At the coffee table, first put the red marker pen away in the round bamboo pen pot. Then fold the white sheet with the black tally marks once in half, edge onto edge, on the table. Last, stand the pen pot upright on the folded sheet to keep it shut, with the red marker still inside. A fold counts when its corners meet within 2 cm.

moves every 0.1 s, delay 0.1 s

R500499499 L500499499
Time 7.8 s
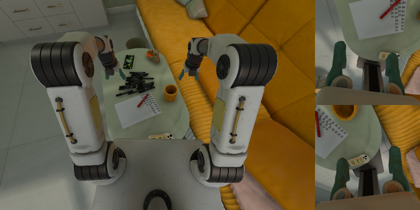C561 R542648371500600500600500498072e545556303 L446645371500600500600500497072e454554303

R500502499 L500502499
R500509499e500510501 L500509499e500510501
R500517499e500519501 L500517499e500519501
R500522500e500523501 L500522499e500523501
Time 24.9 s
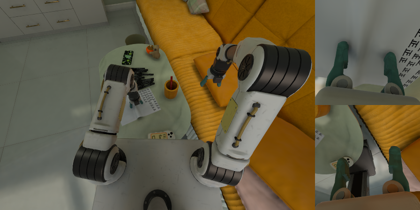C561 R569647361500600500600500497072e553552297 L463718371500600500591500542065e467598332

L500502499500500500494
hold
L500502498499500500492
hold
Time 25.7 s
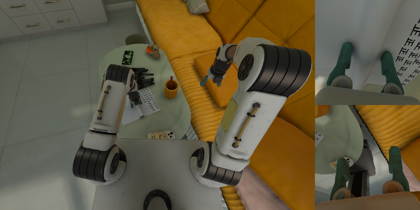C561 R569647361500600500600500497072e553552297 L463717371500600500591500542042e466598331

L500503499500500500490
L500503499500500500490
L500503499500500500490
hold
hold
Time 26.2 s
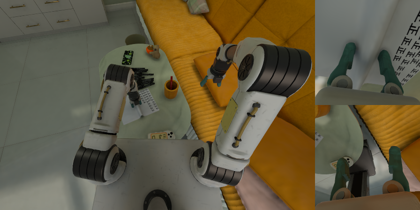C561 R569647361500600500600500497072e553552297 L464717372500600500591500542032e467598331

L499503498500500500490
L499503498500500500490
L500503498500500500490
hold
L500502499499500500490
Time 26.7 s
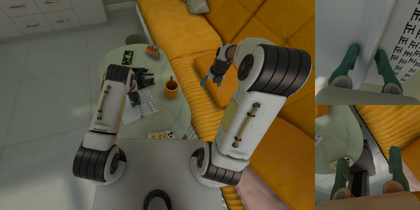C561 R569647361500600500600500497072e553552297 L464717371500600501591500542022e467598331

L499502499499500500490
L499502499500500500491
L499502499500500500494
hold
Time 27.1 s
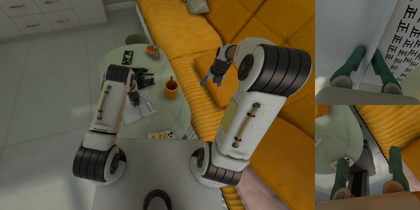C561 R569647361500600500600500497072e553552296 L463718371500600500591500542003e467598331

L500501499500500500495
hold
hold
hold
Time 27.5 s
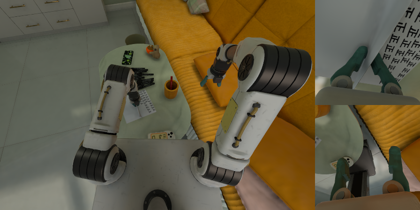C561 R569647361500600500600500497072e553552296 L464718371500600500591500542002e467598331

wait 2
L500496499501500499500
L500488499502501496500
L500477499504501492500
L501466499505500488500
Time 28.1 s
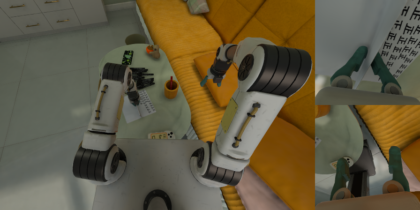C561 R569647361500600500600500497072e553552296 L464713371506600503591494541002e462593330

L501463500507500483500
L501464500509500479500
L500468499510500476500
L500472500511500475500
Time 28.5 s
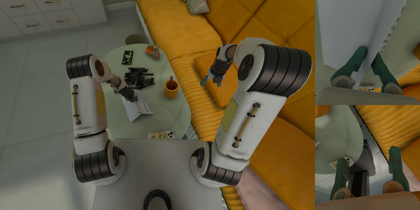C561 R569647361500600500600500497072e554552296 L464698371533593515585464539002e437582324

L499476500512500474500
L499477500512500474500
L499476500512500474500
L499477500512500475500
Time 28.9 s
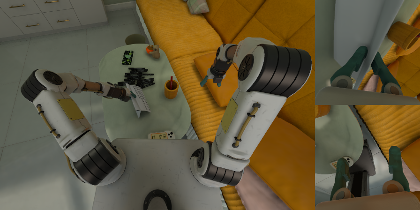C561 R569647361500600500600500498072e554552296 L464689371563572528566431530002e409591311

L498480500511500478500
L498485500508500483500
L499491499505500489500
hold
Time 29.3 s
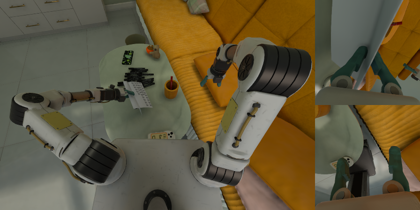C561 R569647361500600500600500498072e554552297 L463682371578551535547414521002e399602301

L501498499
hold
hold
hold
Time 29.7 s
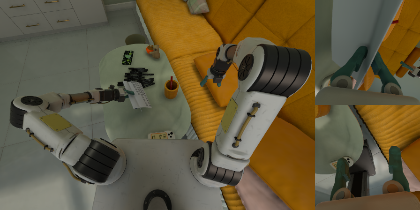C561 R569647361500600500600500497072e554552296 L464682371579550536546413521002e398602301

hold
L501500499
hold
hold
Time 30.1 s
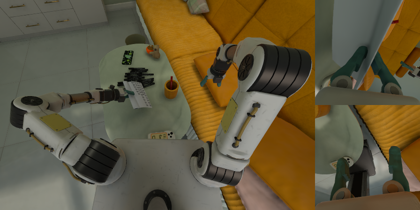C561 R569647361500600500600500497072e554552296 L464682371579550536545413521002e398602301

hold
hold
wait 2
L493503496501500499500
L485507492501500497500
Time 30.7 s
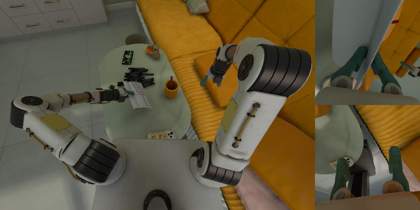C561 R569647361500600500600500497072e554552296 L463683370579549536545413520002e398603300

L477512489502500495500
L472517487502500495500
L472523487502500496500
L476528488
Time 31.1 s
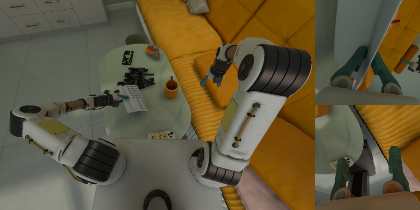C561 R569647361500600500600500497072e554552297 L452691365582543537539410518002e394611294

L482533491500500501500
L487536493499500503500
L492533495498500503500
L494529496499500503500
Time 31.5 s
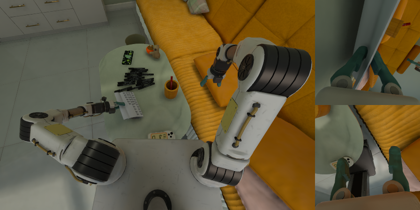C561 R569647361500600500600500498072e554552297 L445705362581545536541411519002e395621295

L497522498
L499515499500500501513
L500508499
hold
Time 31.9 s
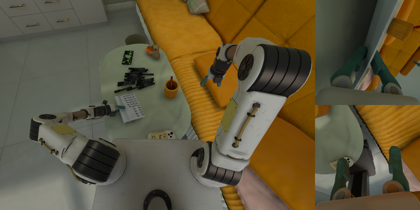C561 R569647361500600500600500497072e554552296 L444713362581547536543411519002e397626296

hold
hold
hold
hold
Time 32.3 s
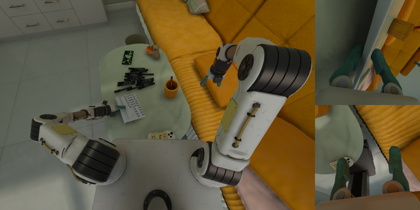C561 R569647361500600500600500497072e554552297 L444713362581547536543412519015e397626296

hold
hold
hold
L500498500
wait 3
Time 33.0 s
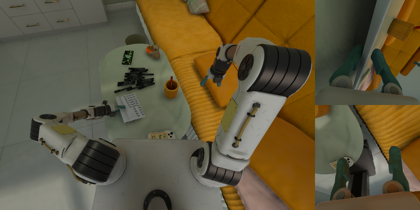C561 R569647361500600500600500497072e554552297 L444712362581547536543412519015e397626296

L500493500496500509524
L499487499492499518540
L498489498490500522540
L498496498489500523540
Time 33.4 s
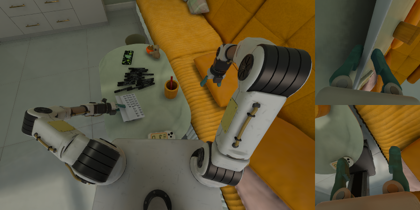C561 R569647361500600500600500497072e554552297 L444709362569566531560425527015e398611301

L498503499489500523540
L497506498489500524539
L496508497489500524500
L495506497489500524500
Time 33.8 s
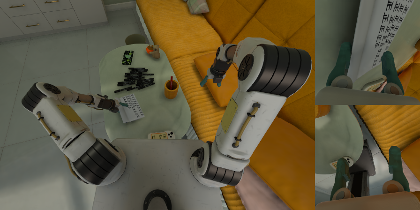C561 R569647361500600500600500497072e554552296 L442712361542589519581454537055e412596315

L498491499489500523500
L505474502491500521482
L523468509495500516500
L542470515498499511500
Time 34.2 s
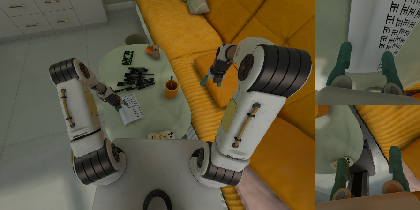C561 R569647361500600500600500497072e554552296 L445704362514599508590483541061e440582325

L552473518500498507500
L554475519501498505500
L554477519501499505500
L556478520502499505500
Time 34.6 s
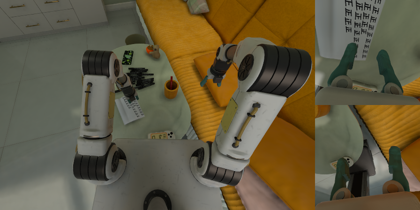C561 R569647361500600500600500497072e554552296 L468693370505599509590491543037e466576323

L556480519502498504500
L555482519502498504500
L555483519502499504500
L557484520502499504500
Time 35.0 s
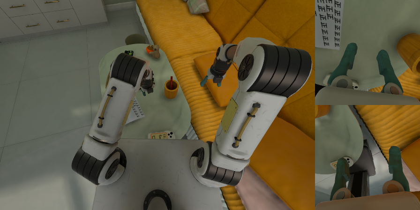C561 R569647361500600500600500497072e553552296 L492685379499599512589496545037e484578318

L555485519502498504500
L551487518502498504500
L539490513502499503500
L526493509502500502500
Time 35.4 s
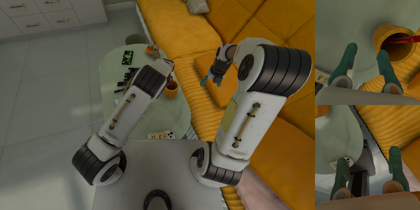C561 R569647361500600500600500497072e553552296 L513680386492599514588500547037e495587315

L512496504
hold
hold
hold
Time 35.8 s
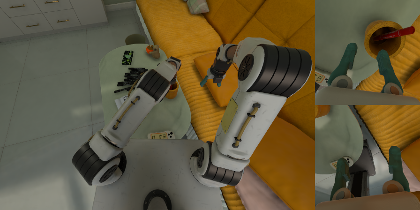C561 R569647361500600500600500497072e553552296 L516679387492598515588500547037e496589315

hold
L499499500
L498499500
hold
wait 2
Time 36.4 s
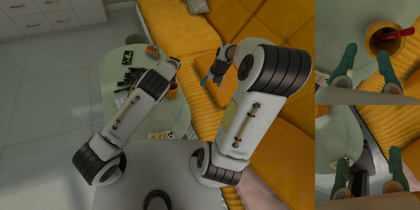C561 R569647361500600500600500498072e553552296 L516679387492598515588500547037e496589315

L499507500
L499515501
L498522502
L498525502
L498524502
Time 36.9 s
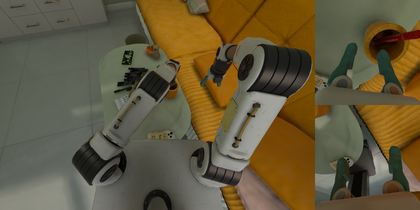C561 R569647361500600500600500497072e553552296 L516687388491599515588500547037e496596318

L498522502
L499518501
L499515501
L499508500
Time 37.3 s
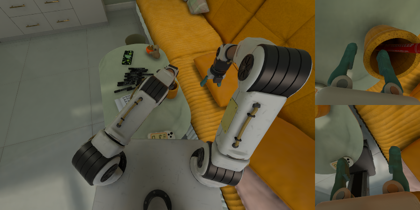C561 R569647361500600500600500497072e553552296 L515696389492599515588500547037e496603319

hold
hold
L499498499500500500464
hold
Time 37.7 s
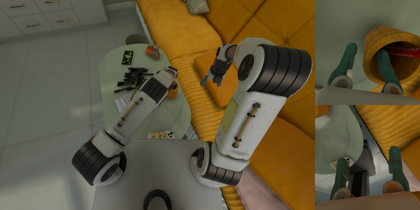C561 R569647361500600500600500497072e553552296 L515697389492599515588500547037e496604320

L499499500
hold
hold
hold
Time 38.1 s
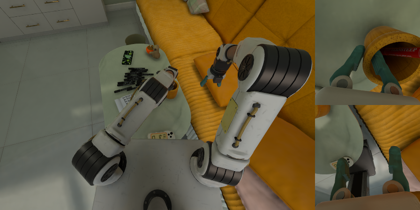C561 R569647361500600500600500497072e553552296 L515698389492599515588500547010e496604320

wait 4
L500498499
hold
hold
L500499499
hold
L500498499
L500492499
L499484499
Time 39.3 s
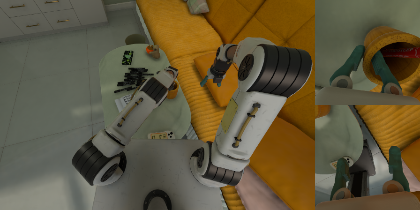C561 R569647361500600500600500497072e553552296 L515697389491599515588500547010e496603319

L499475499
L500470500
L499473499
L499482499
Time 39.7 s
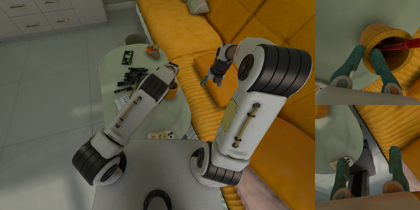C561 R569647361500600500600500497072e553552296 L515687389492598515588500547012e496595318

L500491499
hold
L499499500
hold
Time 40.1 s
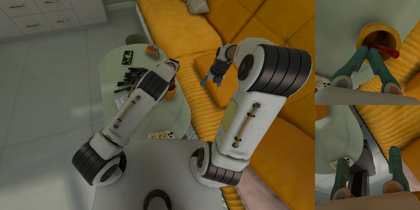C561 R569647361500600500600500497072e553552296 L516684389492598515588500547000e496593317

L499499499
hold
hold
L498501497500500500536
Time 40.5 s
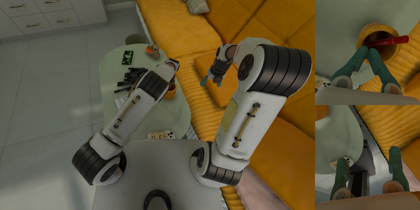C561 R569647361500600500600500497072e553552296 L515684389492599515588500547000e496593317

L496502495
L496502495
L496503494
L497504495
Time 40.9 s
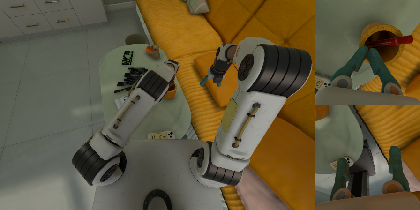C561 R569647361500600500600500497072e553552296 L514685388491599515588500547010e496592317

L497505496
L497510498
L496515500
L497519501
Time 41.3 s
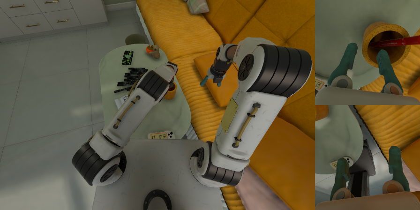C561 R569647361500600500600500497072e553552296 L513689387491599515588500547036e496594318

L498519502
L497518502
L497514502
L498508501
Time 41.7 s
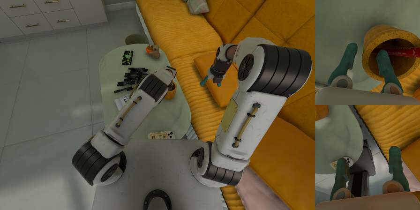C561 R569647361500600500600500497072e553552296 L512697388491599515588501547036e495601319

hold
L500499499
L500498499500500500464
hold
hold
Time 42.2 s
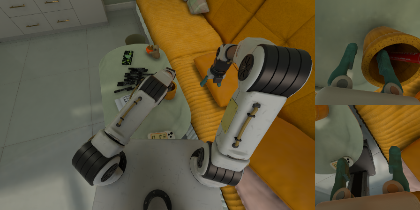C561 R569647361500600500600500497072e553552296 L512698388491599515588501547036e495601320

hold
hold
hold
hold
